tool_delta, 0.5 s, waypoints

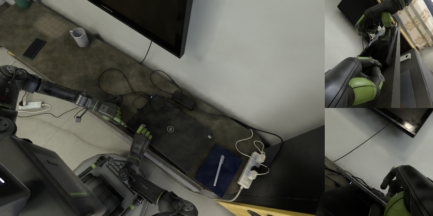R -89 962 269, 25 67 70, 22 -75 63, 21, tips 21 24 104, 17 74 108, 6 44 74, -10 40 66, -21 39 59. L -230 1032 347, 44 89 -16, -84 46 29, 0, tips 33 -78 95, 32 -106 123, 5 -40 64, -10 -38 58, -22 -37 55. Camera 1029, 0 93 38, 100 0 0

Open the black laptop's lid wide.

R500500500500500500504t496496502i500500500m500500501r500500499l501500499 L498495500498501502500t500500500i496496499m500500500r500500500l500500501
